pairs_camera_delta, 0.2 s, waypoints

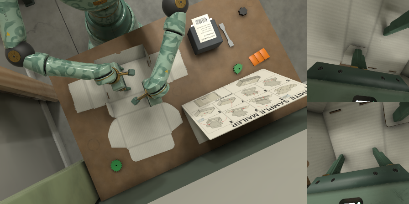R -132 -105 1048, 26 -1 97, 35 93 -9, 86. L -23 -27 1036, -17 14 98, -33 -94 8, 0. Base. Camera 1051, 1 -9 -100

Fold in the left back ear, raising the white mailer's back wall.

R: position x=+1 y=+0 z=+9 rotation rx=-0.1 ry=+0.1 rz=-0.1 grip=-1 | L: position x=+6 y=-1 z=-5 rotation rx=+0.5 ry=+1.0 rz=-0.1 grip=+40 | base forward=+0 left=+0 turn_left=+0.0
